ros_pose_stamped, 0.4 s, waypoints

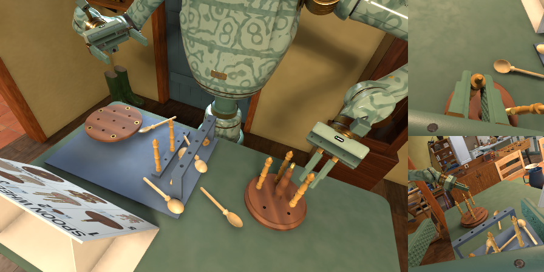R 359 -202 310, 34 94 -7, 92 -35 -15, 110. L 456 340 175, 67 -28 -69, -38 -93 1, 14. Camera 833 224 581, -68 -25 -69, -41 91 6
right_pose: {position: {x: 0.3592, y: -0.2016, z: 0.3101}, orientation: {x: -0.630, y: -0.372, z: -0.528, w: 0.432}}
right_gripper: {position: 0.1100}
left_pose: {position: {x: 0.4561, y: 0.3397, z: 0.1752}, orientation: {x: 0.902, y: -0.175, z: 0.387, w: 0.078}}
left_gripper: {position: 0.0138}

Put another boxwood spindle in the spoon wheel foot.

right_pose: {position: {x: 0.3599, y: -0.2020, z: 0.3097}, orientation: {x: -0.630, y: -0.371, z: -0.528, w: 0.432}}
left_pose: {position: {x: 0.4555, y: 0.3431, z: 0.1608}, orientation: {x: 0.902, y: -0.172, z: 0.389, w: 0.073}}
left_gripper: {position: 0.0000}
